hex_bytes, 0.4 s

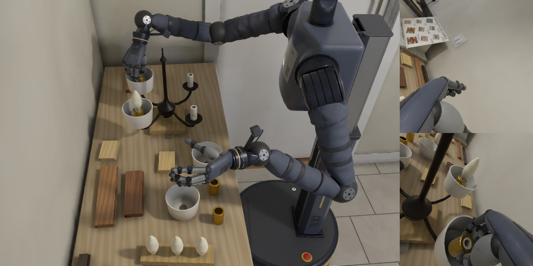R -231 901 1247, 0 100 0, -36 0 -93, 16, tips 12 25 125, 20 67 126, 7 45 69, -10 41 63, -21 41 57. L -45 765 707, -95 -13 27, 27 1 96, 96, tips 15 12 123, 21 -106 124, 4 -106 125, -13 -107 122, -28 -104 102. Base. Camera 1894, 0 69 72, 100 0 0

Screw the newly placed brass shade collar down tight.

800800800800800800C937E16D78437C4928849800800800800800800800800800800800800800800800000800800800800800800800800800800800800800800800800800800
